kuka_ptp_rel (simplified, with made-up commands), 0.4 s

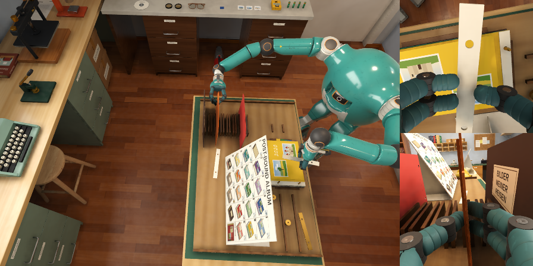R joints 104 62 -113 38 -132 -71 -29, 744 -282 893, 51 86 0, 86 -51 0, 0, tips 0 -8 144, 12 7 146, -12 8 146. L joints 130 65 -84 82 -73 97 93, 574 215 945, -5 3 -100, 67 74 -1, 14, tips 0 16 129, 12 -15 130, -12 -15 130. Torso joints 349. Base. Camera 1189 388 2002, -21 -43 -88, -89 45 0

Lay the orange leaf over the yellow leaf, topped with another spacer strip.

R: PTP_REL {A1 0.04, A2 0.06, A3 0.00, A4 0.14, A5 -0.01, A6 0.06, A7 -0.05}
L: PTP_REL {A1 0.33, A2 3.36, A3 -0.31, A4 -1.31, A5 0.48, A6 1.90, A7 5.28}
L: GRIP(0.0)
